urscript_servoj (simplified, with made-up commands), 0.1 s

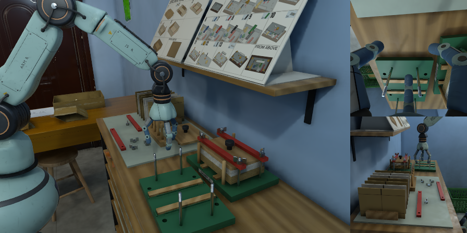R joints 34 23 102 5 50 16, 386 -275 117, -3 0 -100, 59 -81 -2, 84, tips 0 -56 147, 41 23 147, -41 24 147. Torso joints 268. Base. Camera -143 -899 513, 64 68 -35, 72 -70 -4
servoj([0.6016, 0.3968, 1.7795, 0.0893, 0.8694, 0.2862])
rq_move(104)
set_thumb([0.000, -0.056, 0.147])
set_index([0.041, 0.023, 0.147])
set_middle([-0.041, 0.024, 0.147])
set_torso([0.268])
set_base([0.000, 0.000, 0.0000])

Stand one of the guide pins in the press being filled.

servoj([0.5377, 0.3730, 1.7883, 0.0867, 0.8807, 0.0554])
rq_move(140)
set_thumb([0.000, -0.047, 0.147])
set_index([0.030, 0.017, 0.147])
set_middle([-0.031, 0.018, 0.147])
set_base([0.000, 0.000, -0.0002])
